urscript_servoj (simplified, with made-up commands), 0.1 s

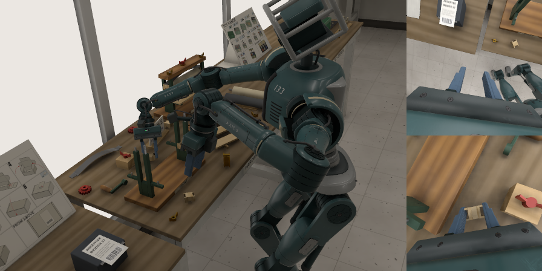R joints 75 23 -91 39 -62 73 -91, 601 -166 32, -7 49 -87, 99 16 0, 37. L joints 133 73 -109 120 102 -93 -164, 394 319 306, 25 0 -97, -48 -87 -12, 40. Torso joints 388. Base. Camera 321 1285 986, 3 -86 -51, -100 -1 -5
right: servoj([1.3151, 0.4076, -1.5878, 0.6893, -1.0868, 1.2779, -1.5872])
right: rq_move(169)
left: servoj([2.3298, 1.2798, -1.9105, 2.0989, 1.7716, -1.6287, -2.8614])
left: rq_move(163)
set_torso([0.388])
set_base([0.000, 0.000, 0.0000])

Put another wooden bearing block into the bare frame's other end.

right: servoj([1.3428, 0.4294, -1.5857, 0.7323, -1.0889, 1.2936, -1.5554])
right: rq_move(192)
set_base([0.000, 0.000, 0.0001])
